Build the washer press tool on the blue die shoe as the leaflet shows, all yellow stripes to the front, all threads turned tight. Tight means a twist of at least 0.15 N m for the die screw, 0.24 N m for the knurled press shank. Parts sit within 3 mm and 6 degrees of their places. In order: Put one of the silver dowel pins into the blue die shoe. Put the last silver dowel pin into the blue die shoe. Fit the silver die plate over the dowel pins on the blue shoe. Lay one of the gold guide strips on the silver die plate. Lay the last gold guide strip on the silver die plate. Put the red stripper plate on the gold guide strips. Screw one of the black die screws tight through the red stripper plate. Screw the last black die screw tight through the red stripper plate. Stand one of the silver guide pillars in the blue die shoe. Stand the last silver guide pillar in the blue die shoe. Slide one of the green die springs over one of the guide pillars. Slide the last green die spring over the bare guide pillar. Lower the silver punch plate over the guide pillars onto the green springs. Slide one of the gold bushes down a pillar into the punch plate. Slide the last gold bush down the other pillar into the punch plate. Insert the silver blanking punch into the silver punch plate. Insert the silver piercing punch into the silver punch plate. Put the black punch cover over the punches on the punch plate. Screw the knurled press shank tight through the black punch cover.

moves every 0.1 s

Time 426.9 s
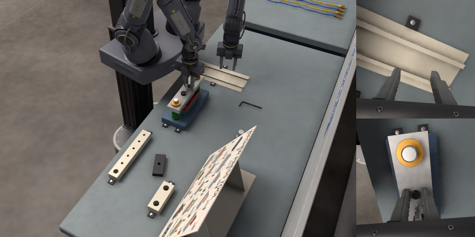C547 R509769539500600500586500449024e477640529 L555782583499600500598501482048e563651613

hold
R500493500
R500482500
R498474497
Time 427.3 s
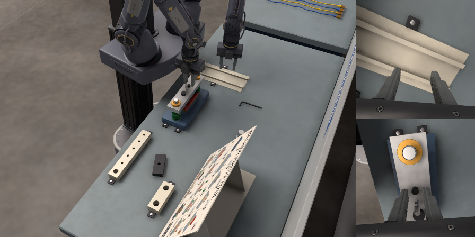C547 R509764539500600500586500449024e472639529 L555782583499600500598501482048e563651613

R496471492500498500500
R492476480500497500534
R487487466500495500500
R484498457500493500500
